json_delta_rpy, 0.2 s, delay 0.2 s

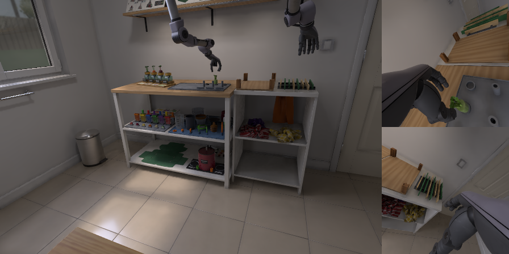R 354 -517 1131, 0 0 -100, 100 0 0, 96, tips 15 -12 123, 26 105 124, 5 106 125, -16 106 122, -40 102 103. L 496 192 994, -1 0 -100, -94 34 1, 50, tips 15 -14 125, 23 -79 126, 5 -79 125, -11 -40 66, -27 -38 59. Base. Camera -955 -887 1206, 66 65 -37, 68 -73 -6

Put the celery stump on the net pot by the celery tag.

{"left": {"position": {"x": -1.4, "y": -0.6, "z": -13.8}, "grip": 0.51, "thumb": {"thumb_x": 0.0, "thumb_y": -1.0, "thumb_z": 0.0}, "middle": {"middle_x": 0.0, "middle_y": 1.0, "middle_z": 0.0}}}
